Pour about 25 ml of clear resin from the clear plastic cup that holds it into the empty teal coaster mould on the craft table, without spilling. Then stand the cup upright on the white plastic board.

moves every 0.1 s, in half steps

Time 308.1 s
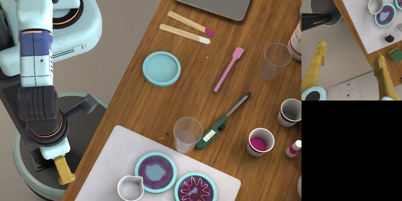C566 R462730324500600500538500408100e457664375

hold
R503502503500502500500
R509504505498506499500
R519506513496510499500
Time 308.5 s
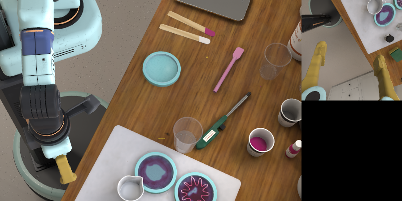C566 R463731325500600499535499407100e458663375

R529510520494516498500
R540516530492524497500
R551520538491532495500
R557524542492534493500
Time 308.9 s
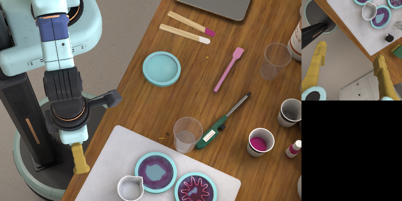C566 R471734331501600494520494402100e460659382

R559526545492534491500
R561528546495534490500
R564530549495536490500
R566534549496536488500
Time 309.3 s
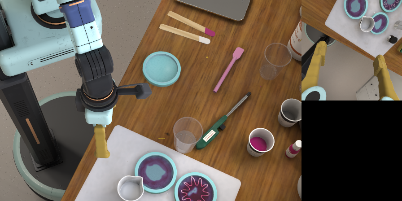C566 R486741342505599487490487401100e464656388

R565536551499534485500
R565540551499534483500
R567542552499532483500
R567544552502532482500
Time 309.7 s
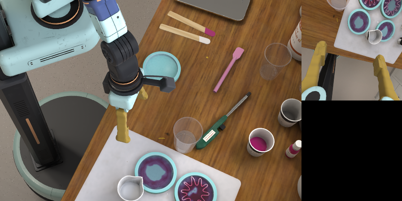C566 R498749351511598483468487406100e469656391

R568548550503532480500
R567552546503530478500
R566556541503526473500
R558554530500522475500
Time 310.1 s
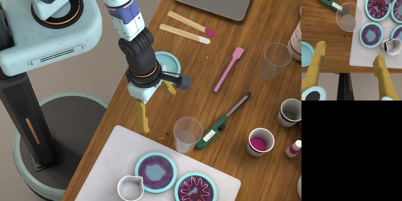C566 R512760361522596481447495415100e478660390

R545546517495516477500
R535530510494508481500
R523518506496502486500
R510510501499500491500
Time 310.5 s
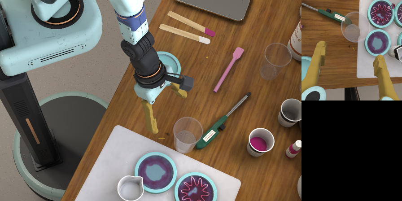C566 R519768363533591475440500420100e485666388

hold
R501500498
hold
hold
R503504499498500499500
